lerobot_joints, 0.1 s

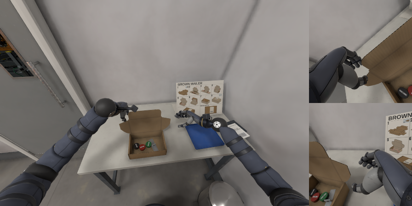R joints 7 43 -9 103 81 -42 18, 546 -224 947, 13 77 -62, 98 -3 17, 58, tips 15 12 124, 21 85 125, 4 86 125, -12 86 122, -28 91 108. L joints 48 26 -45 113 26 -92 44, 565 98 1014, 11 -2 -99, -98 14 -11, 32, tips 15 -23 124, 21 -70 125, 4 -70 125, -12 -71 121, -27 -73 109. Torso joints 734. Base. Camera 134 -12 1456, 76 -11 -64, -14 -99 0
{"right_j1.pos": 7.0, "right_j2.pos": 43.4, "right_j3.pos": -8.8, "right_j4.pos": 103.2, "right_j5.pos": 80.7, "right_j6.pos": -41.5, "right_j7.pos": 17.5, "right_grip.pos": 61, "right_thumb_x.pos": 14.6, "right_thumb_y.pos": 11.7, "right_thumb_z.pos": 124.1, "right_index_x.pos": 21.0, "right_index_y.pos": 84.6, "right_index_z.pos": 125.1, "right_middle_x.pos": 4.1, "right_middle_y.pos": 85.6, "right_middle_z.pos": 125.1, "right_ring_x.pos": -12.2, "right_ring_y.pos": 85.8, "right_ring_z.pos": 121.6, "right_little_x.pos": -27.7, "right_little_y.pos": 91.1, "right_little_z.pos": 108.4, "left_j1.pos": 47.7, "left_j2.pos": 26.5, "left_j3.pos": -44.6, "left_j4.pos": 112.9, "left_j5.pos": 25.7, "left_j6.pos": -92.4, "left_j7.pos": 43.8, "left_grip.pos": 33, "left_thumb_x.pos": 15.1, "left_thumb_y.pos": -23.4, "left_thumb_z.pos": 123.9, "left_index_x.pos": 20.6, "left_index_y.pos": -70.4, "left_index_z.pos": 125.1, "left_middle_x.pos": 4.2, "left_middle_y.pos": -70.3, "left_middle_z.pos": 125.4, "left_ring_x.pos": -12.1, "left_ring_y.pos": -70.6, "left_ring_z.pos": 121.2, "left_little_x.pos": -27.2, "left_little_y.pos": -73.3, "left_little_z.pos": 109.2, "t1.pos": 734.3, "forward.pos": 0.0, "left.pos": 0.0, "turn_left.pos": 0.0}

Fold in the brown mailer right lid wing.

{"right_j1.pos": 10.7, "right_j2.pos": 39.0, "right_j3.pos": -9.0, "right_j4.pos": 97.6, "right_j5.pos": 84.4, "right_j6.pos": -39.7, "right_j7.pos": 13.5, "right_grip.pos": 50, "right_thumb_x.pos": 14.6, "right_thumb_y.pos": 16.7, "right_thumb_z.pos": 124.1, "right_index_x.pos": 21.0, "right_index_y.pos": 79.6, "right_index_z.pos": 125.1, "right_middle_x.pos": 4.1, "right_middle_y.pos": 80.6, "right_middle_z.pos": 125.1, "right_ring_x.pos": -12.2, "right_ring_y.pos": 80.8, "right_ring_z.pos": 121.6, "right_little_x.pos": -27.6, "right_little_y.pos": 84.5, "right_little_z.pos": 109.1, "left_j1.pos": 48.8, "left_j2.pos": 21.0, "left_j3.pos": -47.8, "left_j4.pos": 110.3, "left_j5.pos": 21.8, "left_j6.pos": -93.7, "left_j7.pos": 46.0, "left_grip.pos": 34, "left_thumb_x.pos": 15.1, "left_thumb_y.pos": -23.1, "left_thumb_z.pos": 123.9, "left_index_x.pos": 20.6, "left_index_y.pos": -70.3, "left_index_z.pos": 125.2, "left_middle_x.pos": 4.2, "left_middle_y.pos": -70.2, "left_middle_z.pos": 125.4, "left_ring_x.pos": -12.1, "left_ring_y.pos": -70.6, "left_ring_z.pos": 121.2, "left_little_x.pos": -27.3, "left_little_y.pos": -73.1, "left_little_z.pos": 109.2, "t1.pos": 734.3, "forward.pos": 0.0, "left.pos": 0.0, "turn_left.pos": 0.0}
